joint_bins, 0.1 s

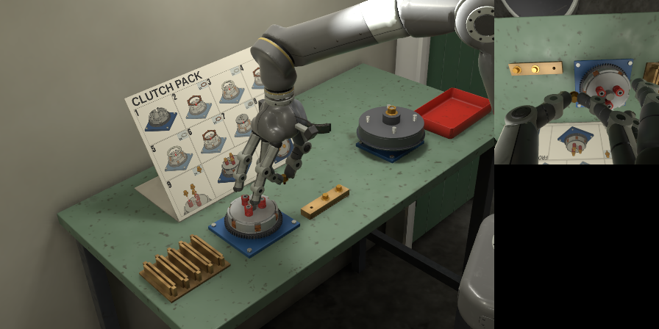R joints -22 15 -22 100 -15 78 -87, 566 38 123, 1 1 -100, 44 90 1, 7, tips 0 -20 175, 30 95 176, 0 10 178, -30 94 176. Torso joints 622. Base. Camera 56 1055 897, 42 -72 -55, -88 -46 -7

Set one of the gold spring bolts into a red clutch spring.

134 135 136 118 126 136 90 0 128 128 128 128 128 128 128 128 128 128 128 128 128 128 128 128
